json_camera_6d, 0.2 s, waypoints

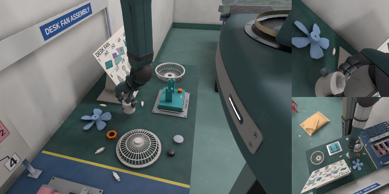R -79 25 802, 16 67 73, -78 -36 50, 46, tips 16 16 124, 22 77 126, 4 78 126. Base. Camera 608, -4 -78 -63
{"arm": {"position": [-0.079, 0.025, 0.802], "rotation": [-0.600, 0.650, -0.466, -0.785, -0.364, 0.502], "gripper": 0.046, "thumb": [0.016, 0.016, 0.124], "index": [0.022, 0.077, 0.126], "middle": [0.004, 0.078, 0.126]}, "base": [0.000, 0.000, 0.000]}

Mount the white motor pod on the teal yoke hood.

{"arm": {"position": [-0.059, 0.011, 0.789], "rotation": [-0.620, 0.641, -0.453, -0.768, -0.378, 0.517], "gripper": 0.031, "thumb": [0.017, 0.041, 0.119], "index": [0.021, 0.059, 0.122], "middle": [0.005, 0.067, 0.123]}, "base": [0.000, 0.000, 0.000]}
